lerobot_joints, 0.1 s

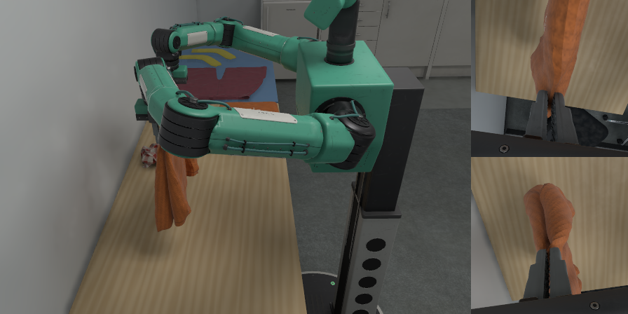R joints 94 41 -79 105 96 -102 -24, 561 -173 1263, 0 1 -100, -100 0 0, 3. L joints 112 26 -102 99 -72 84 -19, 561 63 1262, 0 0 -100, -100 0 0, 6. Torso joints 808. Base. Camera 302 1088 1896, 3 -82 -57, -100 -2 -3
{"right_j1.pos": 93.8, "right_j2.pos": 40.5, "right_j3.pos": -78.9, "right_j4.pos": 105.1, "right_j5.pos": 96.2, "right_j6.pos": -101.7, "right_j7.pos": -24.5, "right_grip.pos": 3, "left_j1.pos": 111.7, "left_j2.pos": 25.8, "left_j3.pos": -102.1, "left_j4.pos": 99.4, "left_j5.pos": -71.5, "left_j6.pos": 84.3, "left_j7.pos": -19.3, "left_grip.pos": 6, "t1.pos": 807.7, "forward.pos": 0.0, "left.pos": 0.0, "turn_left.pos": 0.0}

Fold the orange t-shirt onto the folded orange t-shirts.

{"right_j1.pos": 93.8, "right_j2.pos": 40.5, "right_j3.pos": -78.9, "right_j4.pos": 105.0, "right_j5.pos": 96.2, "right_j6.pos": -101.7, "right_j7.pos": -24.5, "right_grip.pos": 0, "left_j1.pos": 111.7, "left_j2.pos": 25.8, "left_j3.pos": -102.1, "left_j4.pos": 99.4, "left_j5.pos": -71.5, "left_j6.pos": 84.4, "left_j7.pos": -19.4, "left_grip.pos": 6, "t1.pos": 807.7, "forward.pos": 0.0, "left.pos": -0.1, "turn_left.pos": 0.0}
